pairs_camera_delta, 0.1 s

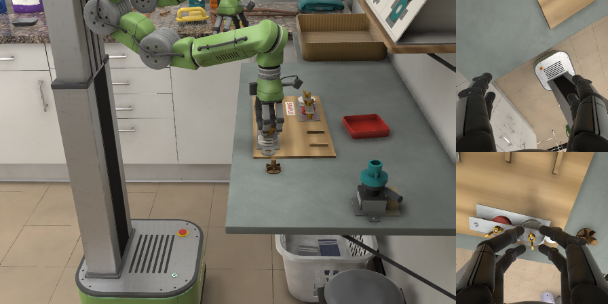R 112 -67 1509, 3 88 48, 20 47 -86, 23, tips 19 -20 147, 18 19 147, -18 19 147, -18 -19 147. L 12 -377 1858, 3 89 46, -57 40 -72, 126, tips 18 74 147, 18 -74 147, -18 -74 147, -18 74 147. Base. Camera 726, -3 -88 -48

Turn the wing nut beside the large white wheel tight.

R: position x=-1 y=+1 z=+0 rotation rx=+0.1 ry=+0.8 rz=+0.5 grip=-5 thumb thumb_x=+0 thumb_y=+4 thumb_z=+0 index index_x=+0 index_y=-3 index_z=+0 middle middle_x=+0 middle_y=-4 middle_z=+0 ring ring_x=+0 ring_y=+3 ring_z=+0 | L: position x=+0 y=+0 z=+0 | base forward=+0 left=+0 turn_left=+0.0
